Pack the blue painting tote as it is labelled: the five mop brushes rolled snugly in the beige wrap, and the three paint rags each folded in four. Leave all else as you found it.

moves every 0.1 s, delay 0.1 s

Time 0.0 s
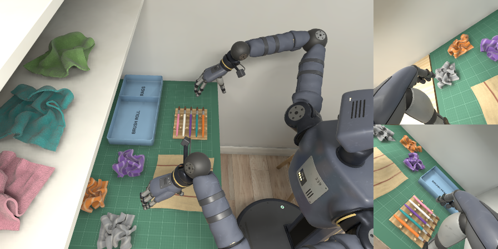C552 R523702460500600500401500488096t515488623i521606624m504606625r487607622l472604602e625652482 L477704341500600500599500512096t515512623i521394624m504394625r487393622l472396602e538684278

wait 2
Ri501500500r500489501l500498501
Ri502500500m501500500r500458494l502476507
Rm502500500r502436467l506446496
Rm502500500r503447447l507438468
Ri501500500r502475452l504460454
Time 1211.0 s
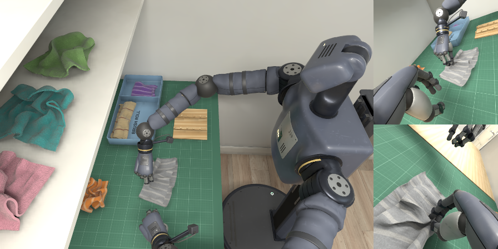C552 R457759386500600499495499400000t515542622i523554625m506554623r490543556l478541551e517687453 L472736330502595532559524423023t515472624i524434625m506434625r490459565l478461560e540657259

R500501501500501500500t500490502i501508501m501509501r500498509l500499505
Rt500490502m501508501l500499504
R500500500500501500500t500488502i500508501m500508501
R500500500500501500500i500504500m500504501r500500502l500500502
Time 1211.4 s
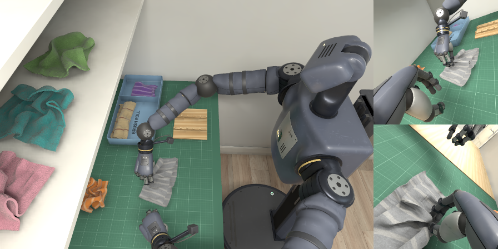C552 R457760387500600500493500400011t515535624i524561625m506561625r490541564l478540555e517687453 L472736330502595532559524423023t515472624i524434625m506434625r490459565l478461560e540657259

R500500500500501500500t500491500i500508500m500508500r500500501
R500500500500501500500t500495500i500505500m500505501l500500502
R500501500500501500500t500491499i500506500m500510500
R500500500500501500500t500493500i500503500
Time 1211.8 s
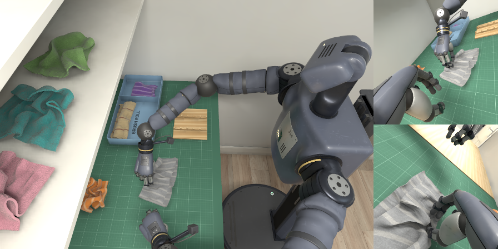C552 R457760386500600500492500400027t515526624i524568625m506567625r490541566l478540557e517687454 L472736330502595532559524423023t515472624i524434625m506434625r490459565l478461560e540657259

R501500500500501500500t500490500i500506500m500511500l501500501
R500500500500501500500t500492500i500506500m500509500
R500501500500501500500t500496500i500506500
R500501500500501500500t500496500i500506500m500506500l500499501
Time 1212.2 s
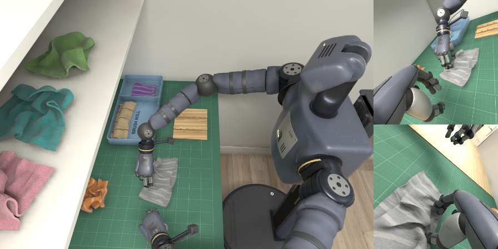C552 R457760387500600500490500400043t515517624i524573625m506577625r490541566l479540559e517686454 L472736330502595532559524423023t515472624i524434625m506434625r490459565l478461560e540657259

R500500500500501500500t500496500i500505500m500505500
R500500500500501500500i500505500
Rm500502500
Ri500501500m500500501
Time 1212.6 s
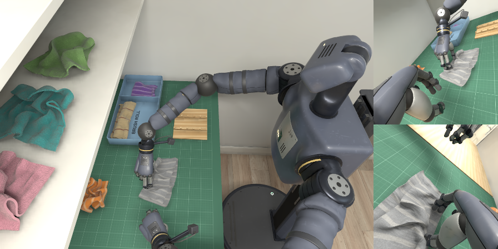C552 R457760386500600500489500401053t515513624i524579625m506583625r490541566l478539560e517686455 L472736330502595532559524423023t515472624i524434625m506434625r490459565l478461560e540657259

Rt500505500i500497500m500499500
Rt501513499i500494500m500495500r500500498l501500498
R500500500t501520497i499490499m500492498r500500497
R500496500500501500500t501522496i499489499m500489498l501501497 L499500502
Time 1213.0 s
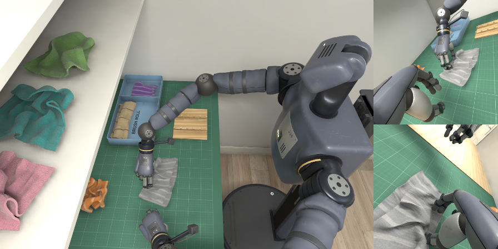C552 R457760386500600500489500401043t516520624i524577625m506580625r490540565l479539559e517686455 L472736330502595532559524423023t515472624i524434625m506434625r490459565l478461560e540657259

R500491500t501513498r500500498l501500498 L499500504500499500500
R500489501t500501500i500499500m500498500l500500499e499490504 L499500504500498499500
R501489502500501500500t499488503i501505501m500503502r500500502l500500502 L500501504
R501489503499502499500t499481503i501509501m500506502l500500502 L499501506501498499500
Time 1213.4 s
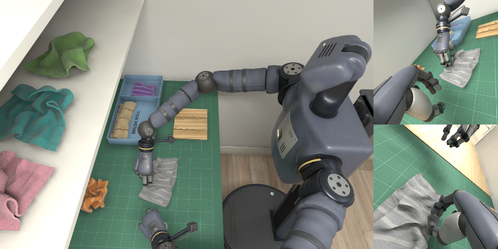C552 R457756387500600500488500401020t516535621i523568624m506572623r490540563l479539557e517684456 L472736332503595532560524424023t515472624i524434625m506434625r490459565l478461560e540657259

R501489505498504498500t499485503i501506501m500503502 L499501509501498499500
R501489510496508496500i500504500m500502500r500500502l500500502 L500501514501497499500
R501489516495512494500i500501500m500499500 L500502520501495498500t500501500
R502490519494514493500 L500502523501494498500
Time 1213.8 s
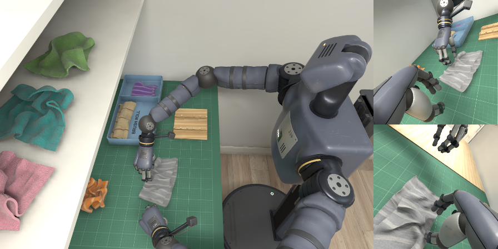C552 R458751390504600496478497402043t515518625i524576625m506576625r490540565l479539559e517681461 L471737336503594533564524427023t515472624i524434625m506434625r490459565l478461560e538656261

R502490520493515492500t500501499i500498500 L499501523501494498500
R502491520493515492500e509495524 L499501522502494498500
R502491519493514492500t500502499i500501500 L499501522502495498500i500499500m500499500
R503491519494514492500t500506500i500499500m500498500r500500499l500500499 L500501523501495498500
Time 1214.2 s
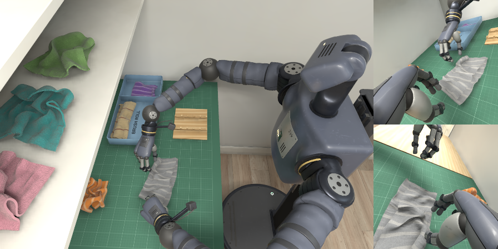C552 R459747398513598484457491410041t515519624i524575625m506575625r490540566l479539560e521680471 L471738347503593536571523433024t514473624i524434625m506434625r490459565l478461560e533655265

R503491519494515492500t500502500i500498500r499500500 L500501523501494498500
R503491520493515493500t501507499i500495499m500496499r500500499 L499501523502494498500
R503492520493514493500t500499500i500498500m500499500r500500501 L499502523502495497500
R503494520493514492500t500504500i500499500m500498500r501500500 L499502522501495498500
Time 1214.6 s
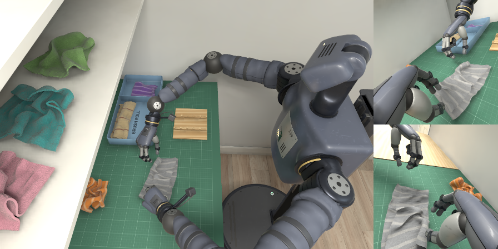C552 R460743406519594470437488423033t515524624i524572625m506572625r490540566l478539559e526678481 L471738357503592538577522440025t514473624i524433625m506433625r490459565l478461560e527654271

R503494519493514492500t500497501i500502501m500501501r500500501l501500501 L499503522501494498500
R503495519493515494500t500503500i500498500m500498500r500500499l501500500 L499503523501494498500
R503495518493515495500t500499500i500499500m500500501r499500500e516494520 L499504524501495498500t501501500
R503496517493515496500t500499500m500499500 L499504524501495499500e486497523
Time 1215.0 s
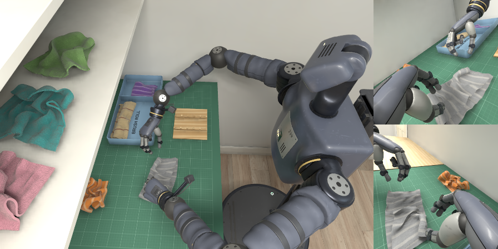C552 R462740413520588456421488440033t515524624i524572625m506572625r490540566l479539559e533678490 L470739367503592540582520447025t514473624i524433625m506433625r490459565l478461560e522653278

R503496517493515496500 L499504524501495499500e486498524
R504498517493515495500 L499504525500495498500e487499524
R504498517493515495500m500499500 L499505524500495498500i500499500m500499500e488500524
R503498517493515496500i500499500 L498505524501495499500e489502523
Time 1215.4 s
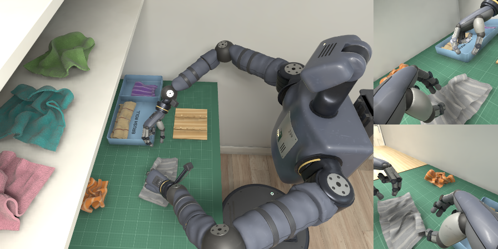C552 R463739420514581443408489461033t515523624i524571625m506571625r490540566l479539559e539676498 L470742377503591541586518453026t515474624i524433625m506433625r490459565l478461560e516652288

R503498517493516496500i500499500 L498504524501494499500e490505522
R504498516492516496500t500505499i500498499m500498499r500500499 L499504524500494498500e492507518
R504497516492515496500t500501500i500499500m500499500r501500500 L499505523500495498500t500501500
R504498517493515495500t500504500i500498500m500497500 L498505524501495499500
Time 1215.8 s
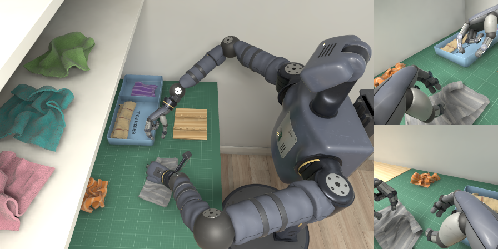C552 R464738427504573432401492485030t515525624i524570625m506570625r490540566l479539559e546674504 L469744388502591541591516461027t515474624i524432625m506432625r490459565l478461560e512654298

R504498517493515495500t500499501i500500501m500500501 L498504524501495499500
R504498516493515496500t500505499i500499500m500498499 L499505524501495498500
R504498515493514496500t500499500m500501500 L499504522501495498500e495510518
R503498509496509497500 L499503514500497499500e497510510
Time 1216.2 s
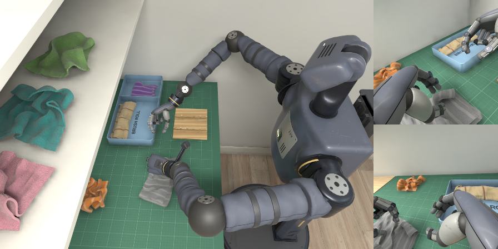C552 R465736434492566425400498509027t515527624i524569625m506568625r491540566l479539559e551670508 L468746398501590543594514468027t515475624i524432625m506432625r490459565l478461560e509657307

Ri500501500 Le499505503
R499500499i500501500
hold
hold
